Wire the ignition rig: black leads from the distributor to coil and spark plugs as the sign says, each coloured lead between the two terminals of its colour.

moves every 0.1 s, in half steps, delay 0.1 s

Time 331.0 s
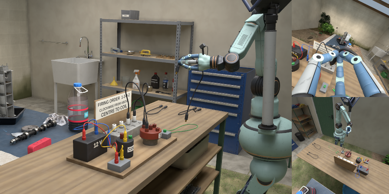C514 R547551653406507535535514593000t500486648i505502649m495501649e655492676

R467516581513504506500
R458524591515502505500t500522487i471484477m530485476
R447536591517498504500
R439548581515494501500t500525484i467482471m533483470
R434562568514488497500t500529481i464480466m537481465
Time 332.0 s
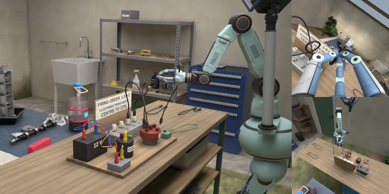C514 R521580688401503517517494598000t500486647i504501648m495501649e625501680

R496590457493460483500
R494578429492456484500
R493564410492454486500
R494552406494456490500
R493546410495462491500
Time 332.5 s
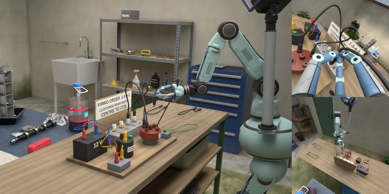C514 R519602671404517478478500597000t500486647i504501648m495501649e611510686

R494540423495470493500
R496532439498480494500
R497524458499488498500
R500512477t500535474i458477452m543477451
R500504494t500531479i462480462m539480461
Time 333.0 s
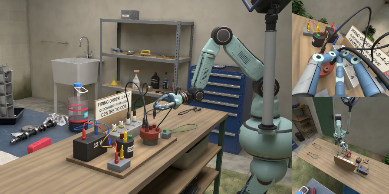C514 R518612654411520459458504591000t500486647i504501648m495501649e603518683

Rt500525485i468483472m533483471
Rt500520489i473486480m527486479
hold
hold
hold
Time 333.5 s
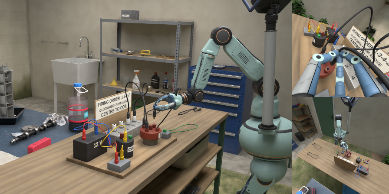C514 R518612654411520458458504591000t500486648i505501649m495501649e602518683

R504512500501500497500i473486479
R506526500502500495500
R504526500
R502520499
R502510499502500499500
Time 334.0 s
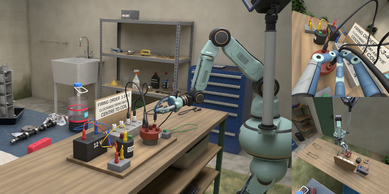C514 R519617654412522459458504591000t500486648i505501649m495501649e601520683

hold
hold
hold
hold
R498504501
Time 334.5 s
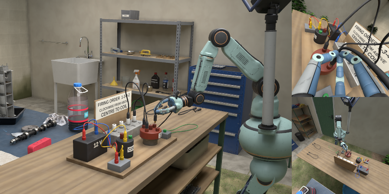C514 R519617654412523459458503591000t500486648i505501649m495501649e600521682

R496510500498500501500
R497512499
R500510500
R500510500
R500510500
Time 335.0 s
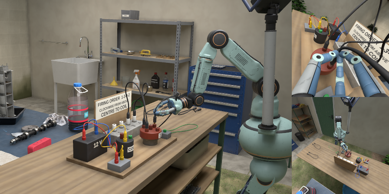C514 R518620654412522459458504591000t500486648i505501649m495501649e598523682

Rt500522487i471485477m529485476
Rt500525484i467482471m533483471
Rt500529481i464480466m537481465
Rt500532478i461479460m540479459
Rt500536473i457477451m543477450
R498506501t500537471i456476448m544476447
R498508501
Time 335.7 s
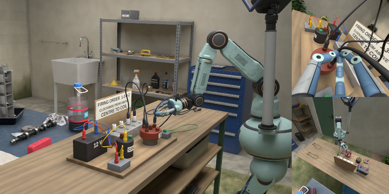C514 R518620654412522459458504591000t500486648i505501648m495501649e597524682

R498512501
R500514500m544477447
R500516500
R500520500
R500522500
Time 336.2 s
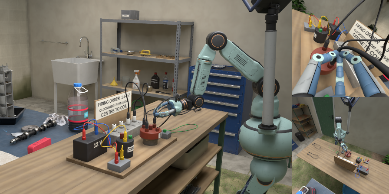C514 R518622654411521458458504591000t500486647i505501648m495501649e596525683

R502524499
R500524500
R502526499
R502528499t500535473m543477448
R501532497
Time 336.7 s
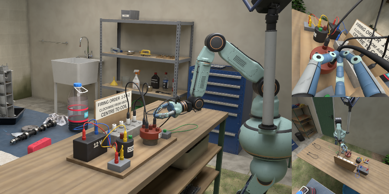C514 R518624654411520458458504591000t500488646i506501649m497501648e594527683

R501534497
R500536496
R499502496503500497500
R499500496
hold
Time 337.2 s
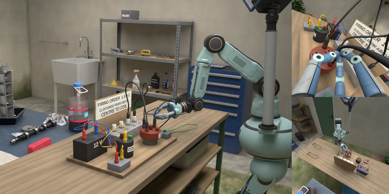C514 R518624654411519459459504591000t500489646i506500648m497500648e594528683

hold
hold
hold
R501510497502498493500t500507494i477490482m520490483
Rt500482500i504505499m493506500
